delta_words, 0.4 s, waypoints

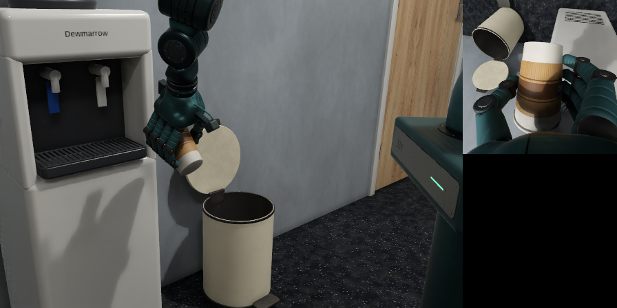R -107 287 923, -9 91 41, -73 22 -65, 63, tips 0 -41 145, 35 39 147, 12 40 147, -12 40 147, -35 39 147. Camera 990, 0 31 95, 100 -2 0

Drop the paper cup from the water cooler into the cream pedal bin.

R right 56 down 79 away 119 tipnear 1 cw 6 tipleft 1 close 15t500506500i500497500m500497500r500498500l500498500
